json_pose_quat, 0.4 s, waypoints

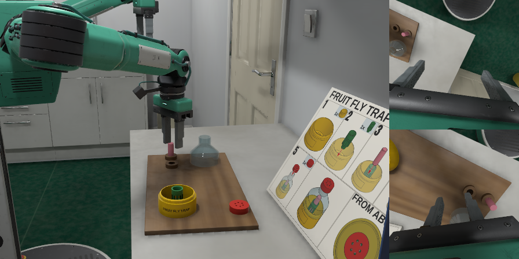R 401 -422 106, -1 -1 -100, -34 94 -1, 41. L 417 -82 349, 0 0 -100, 0 100 0, 110. Camera 108 -1362 461, 34 89 -31, 94 -35 0
{"right": {"position": [0.401, -0.422, 0.106], "rotation": [0.004, 0.172, -0.985, 0.006], "gripper": 0.041}, "left": {"position": [0.417, -0.082, 0.349], "rotation": [0.001, 0.000, -1.000, -0.001], "gripper": 0.110}}

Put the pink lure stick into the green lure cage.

{"right": {"position": [0.426, -0.318, 0.102], "rotation": [0.002, 0.177, -0.984, -0.002]}}
